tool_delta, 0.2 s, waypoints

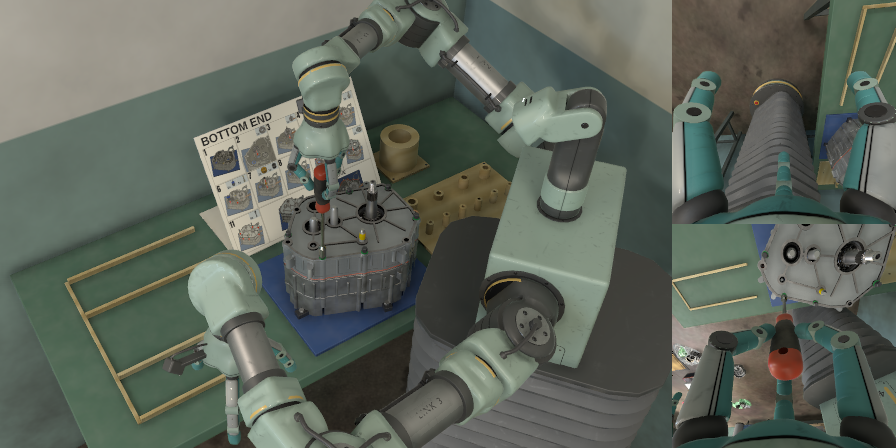R -22 920 1032, 0 100 0, 99 0 -13, 27, tips 0 -20 146, 19 12 146, -19 12 146. L -140 983 646, 0 100 1, -85 0 52, 142, tips 0 82 146, 71 -41 147, -71 -41 147. Base. Camera 1295, 0 70 71, 100 0 0

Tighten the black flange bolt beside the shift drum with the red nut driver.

R500500500500501583485t500509496i486494494m515493493 L500500500t500500500i500500500m500500500 B500500500
